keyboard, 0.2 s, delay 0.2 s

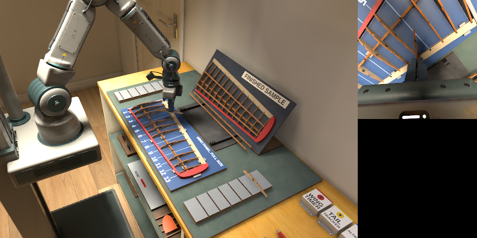R -21 718 982, 1 100 0, 17 -1 99, 3. Base. Camera 801, 1 62 79, 100 -2 0

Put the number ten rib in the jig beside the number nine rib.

> d11 s56 q11 x3
